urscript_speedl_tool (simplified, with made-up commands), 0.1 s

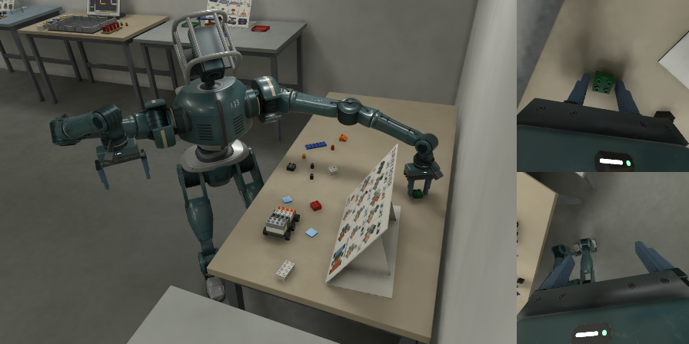R -443 691 982, 0 100 0, -94 0 -35, 110. L 524 977 1197, 1 100 0, -100 1 -4, 47. Base. Camera 996, -4 58 82, 100 7 0

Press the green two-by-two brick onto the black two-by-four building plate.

right: speedl(in_tool([0.000, 0.000, 0.000, 0.00, 0.00, 0.00]), a=5)
right: rq_move(0)
left: speedl(in_tool([0.000, 0.000, 0.000, 0.00, 0.00, 0.00]), a=5)
left: rq_move(240)
set_base([0.000, 0.000, 0.00])
